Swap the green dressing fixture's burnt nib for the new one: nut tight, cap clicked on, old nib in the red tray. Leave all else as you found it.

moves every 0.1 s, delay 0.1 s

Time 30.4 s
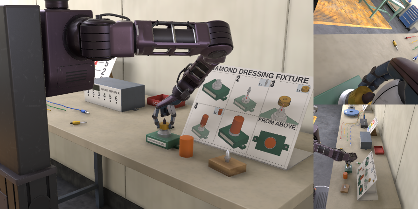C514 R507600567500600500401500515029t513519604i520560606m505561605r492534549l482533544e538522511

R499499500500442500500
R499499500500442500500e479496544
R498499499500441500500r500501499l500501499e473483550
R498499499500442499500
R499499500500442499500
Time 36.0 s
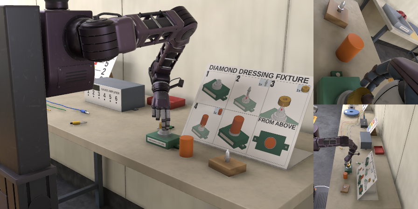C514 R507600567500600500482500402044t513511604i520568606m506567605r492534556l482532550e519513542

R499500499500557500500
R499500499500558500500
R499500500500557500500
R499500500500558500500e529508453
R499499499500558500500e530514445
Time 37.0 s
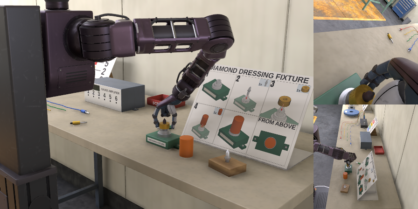C514 R508600566500600499418501557044t513511604i520568606m506567605r492534556l482532550e539515505

R497499500
R498499501501501500500
hold
hold
Rt500501500i500498500m500498500
Rt500505500i500495500m500495500
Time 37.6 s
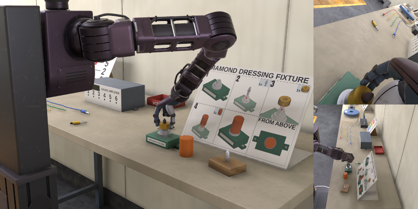C514 R507600567499600500423499564043t513511604i520567606m506567605r492534556l482532550e540515503

Ri500495500m500495500
Rt500505500i500494500m500495500
Rt500504500i500494500m500495500
Rt500504500m500499500
Rt500504500i500499500
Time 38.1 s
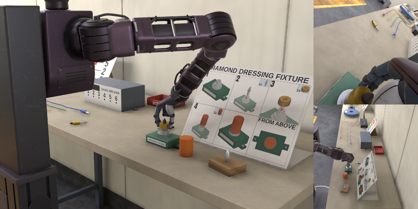C514 R507600567499600500423499564032t513517605i520561606m506562606r492534556l482532550e540515504

Rt500504499i499496499m499497499
Rt500511498i499493498m499493498r500500498l500501499
Rt501517495i499489497m499489496l500500498
Rt501516496m500490497r500500497
Rt501517496i499489498m500490497l501500498
Rr500500498l501500498
Rr500500498
Rr500500498l500500498
R500500500500488500500
R500500500500470499500r500500498l500500498
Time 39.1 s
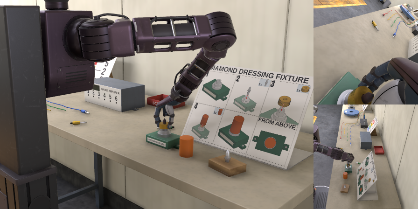C514 R507600567499600500422499563029t513519604i521560606m505560605r492533551l483533546e540516504

R500500499500454500500
R499500500500445500500i498489497r500500498l500501499
R499500500500442500500
R499499500500441500500
R499499500500441500500r499501499l500501499e478494546
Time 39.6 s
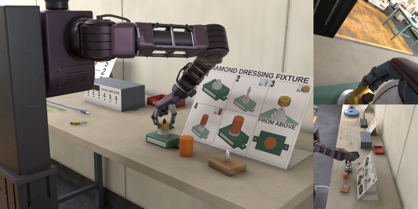C514 R507600567499600500402500481028t513519604i520560606m505561605r492533549l482534544e535524519

R499500500500442499500e473480550
R499499500500443499500e469475547
R499499500500442499500e468476541
R499499500500442500500r500501499l500501499e470479533
R499499499500441500500
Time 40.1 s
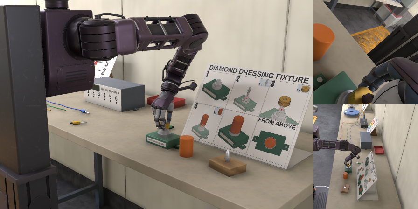C514 R507600567500600500466500406029t513518604i520559605m505560605r491534548l482534543e520514541

R499499499500442500500
R499499499500442499500e483484513
R499499499500442499500
R499499499500442500500
R499499499500442500500e497485499
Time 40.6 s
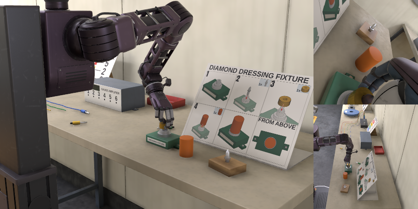C514 R507600567500600500564500424029t513517605i520558605m505559605r492535547l482535542e512505547

R500499499500443500500t499519495i499491498m500493498r500501500e507492492
R500499499500443500500
R500499499500443500500e520497481
R499500499500443500500e534510468
R500500499501443500500e541513457
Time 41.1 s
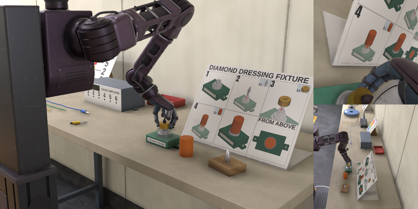C514 R507599567500600499599500517029t513517605i520558605m505559605r492536547l482535542e520504539

R500500498501443501500e540510449
R500500498500443501500e539512440
R500500498500442501500e536515432
R501500498501442501500e527513436
R501500498501444501500e516506452
